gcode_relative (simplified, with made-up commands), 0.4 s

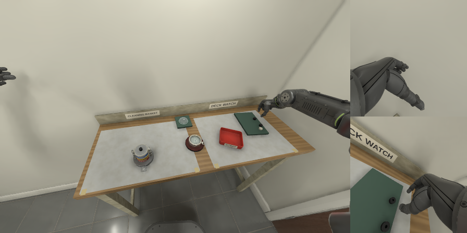R 628 -520 62, 0 -1 -100, 99 -17 0, 19, tips 12 17 105, 13 62 105, 5 36 62, -8 34 55, -18 33 50. L 500 501 366, 79 -58 -22, -58 -81 3, 81, tips 13 10 103, 18 -89 104, 3 -90 105, -11 -90 102, -24 -88 86. Base. Camera 135 -3 519, 72 -2 -69, -3 -100 0

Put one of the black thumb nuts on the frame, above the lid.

T1 G91 G1 X-0.9 Y4.1 Z-3.5 A0.0 B0.0 C0.0 S14.5
T1 M100 (thumb) 0.5 4.8 -0.4
T1 M100 (index) 0.6 -4.6 -0.4
T1 M100 (middle) 0.0 0.0 -1.0
